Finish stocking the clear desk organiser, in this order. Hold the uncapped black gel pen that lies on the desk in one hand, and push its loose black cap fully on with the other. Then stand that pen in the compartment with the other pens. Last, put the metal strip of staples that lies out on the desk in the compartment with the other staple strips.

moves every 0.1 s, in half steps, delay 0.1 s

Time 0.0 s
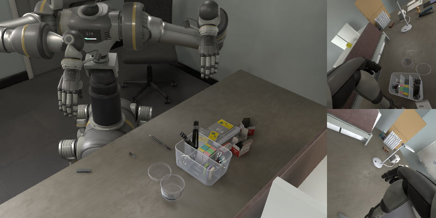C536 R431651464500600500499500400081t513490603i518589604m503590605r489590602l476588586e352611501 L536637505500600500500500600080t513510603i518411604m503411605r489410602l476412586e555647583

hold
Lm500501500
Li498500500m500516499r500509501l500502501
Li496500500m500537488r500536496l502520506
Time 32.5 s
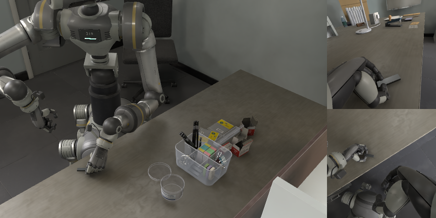C536 R398693495555554563490580440010t514524590i514555592m506537562r492534555l482533550e312650530 L428735471450586498496500600003t515473590i515452592m505463554r492465548l482466544e491708562

L507454500501496498500t500498499m500500501r500499501l500500501
L520430500504492495500m500500503r500500502
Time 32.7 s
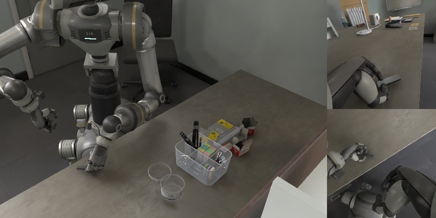C536 R398693496555554563490580440010t514524590i514555592m506537562r492534555l482533550e312650530 L428732471450586498496500600003t515473590i515452592m505463553r492465548l482465543e491708561

L540412503503488492500t500498499l500500502
L564408506504480488500i500502499
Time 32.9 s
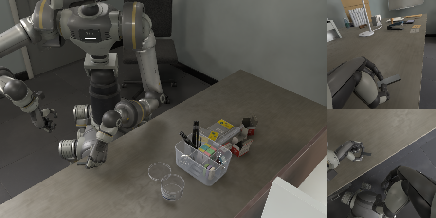C536 R398693495555554563490580440010t514524590i514555592m506537562r492534555l482533550e312650530 L430725471451587497493499600004t515474590i516452592m505463554r492465549l482466544e492708560

L579412505505476484500t501497499
L588416504506474482500t501496499i500503499
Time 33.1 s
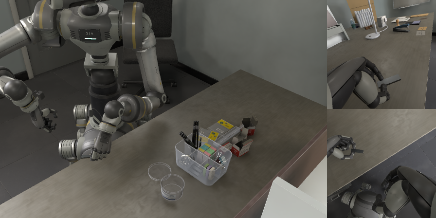C536 R398693495555554563490580440010t514524590i514555592m506537562r492534555l482533550e312650530 L436715472455589495486498599004t515474590i516452592m505463556r492465550l482466545e494707558

L595424505507476480500i501504498
L602434505508480476500t501495498m500500499r500499499l500500499e546472462
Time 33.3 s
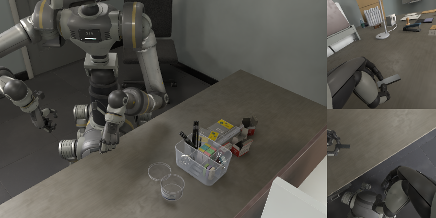C536 R398693495555554563490580440010t514524590i514555592m506537562r492534555l482533550e312650530 L446706472461592493476498597004t515474590i515452592m505463556r492465550l482466545e496705555

L609448503508484473500i501505497m500500498r500499498e559466469
L613462501506490472500t500494498i500506497l500500498
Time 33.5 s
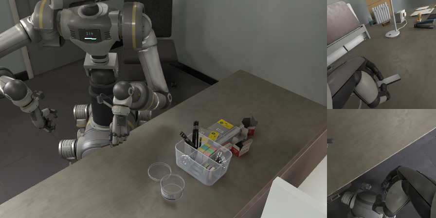C536 R398693496555554563490580440010t514524590i514555592m506537562r492534555l482533550e312650530 L457699472470595493469497595003t515473590i516452592m505463556r492465549l482466545e501703551

L616472500506494472500t500495498i500505497m500500498
L617476502507494470500t500497499i500503498m500500499
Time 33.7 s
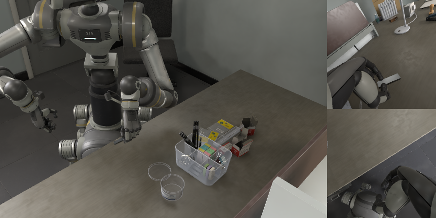C536 R398693495555554563490580440010t514524590i514555592m506537562r492534555l482533550e312650530 L469695473480598494465499593003t516473590i515452592m505462554r492464548l481466544e508699549

L617478502507494470500t500498499i500503499m500500501r500500501l501500501
L618478500506496469500m500500502r500501502l501500502
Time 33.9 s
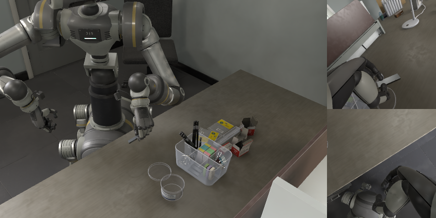C536 R398693495555554563490580440010t514524590i514555592m506537562r492534555l482533550e312650530 L482692473490599496462500593003t515473590i515452592m505462553r492464548l481466543e515695550

L618484500507494468500m500500503
L617492502508492466500t501496499i501504498
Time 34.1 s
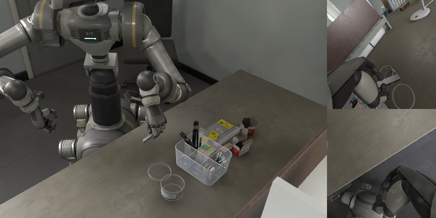C536 R398693495555554563490580440010t514524590i514555592m506537562r492534555l482533550e312650530 L495690473502600498461502592003t515474590i515452592m505463554r492465549l482466544e522690551

L617500502508490466500
L617508502510488464500t500496499e553456526
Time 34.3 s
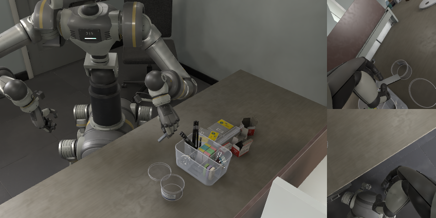C536 R398693495555554563490580440010t514524590i514555592m506537562r492534555l482533550e312650530 L508689473514599502459504591003t515474590i515452592m505463556r492465550l482466545e528686553

L610520501510488464500i501504498
L597536501509490469500m500500499
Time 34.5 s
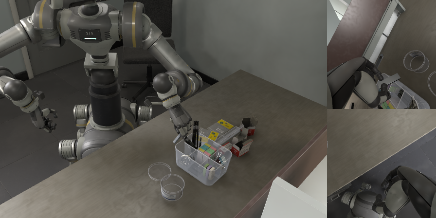C536 R398693496555554563490580440010t514524590i514555592m506537562r492534555l482533550e312650530 L522689473526596506456507589003t516473591i516452592m505463556r492465550l482466545e534681556

L570542501504492478500i500504498
L534538501501496488500m500501500
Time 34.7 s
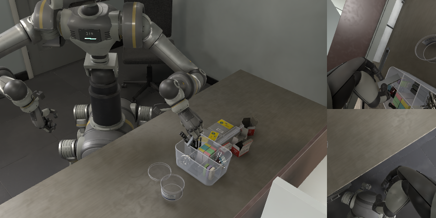C536 R398693495555554563490580440010t514524590i514555592m506537562r492534555l482533550e312650530 L533693474537592510453509588003t516473591i516452592m505463556r492465550l482466545e537679559

L512526501i500503498
L503512500501500498500
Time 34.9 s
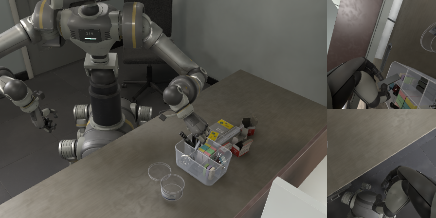C536 R398693495555554563490580440010t514524590i514555592m506537562r492534555l482533550e312650530 L538697474542590512452511587003t515474591i515452592m505463556r492465550l482466545e538679560

Lr500500501l500501501
L498500499
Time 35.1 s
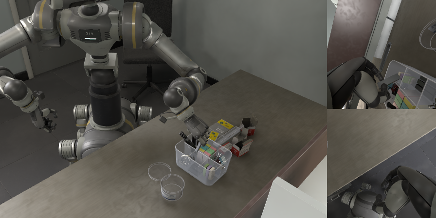C536 R398693496555554563490580440010t514524590i514555592m506537562r492534555l482533550e312650530 L538698474542590512452511587003t515474591i515452592m505463556r492465550l482466545e538679561

hold
hold
